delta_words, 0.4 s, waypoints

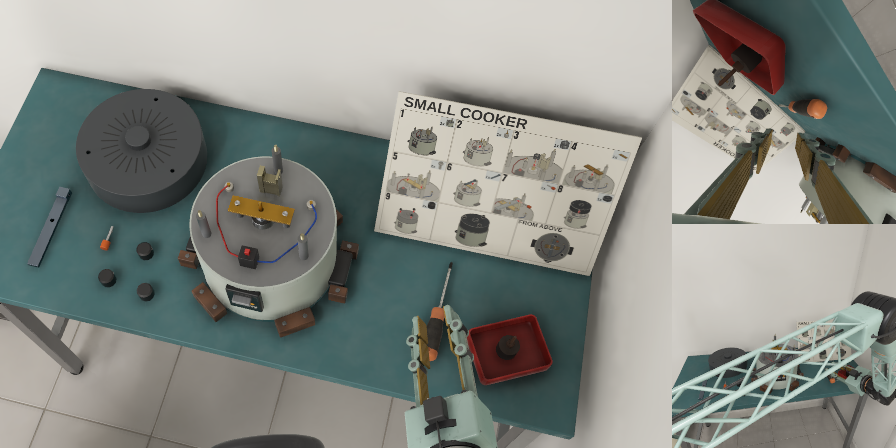R 177 1307 437, -3 30 96, -86 49 -17, 47. Base. Camera 2141, 0 90 44, 100 0 0

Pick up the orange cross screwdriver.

R down 13 near 2 tipaway 12 cw 17 tipleft 21 B500500500
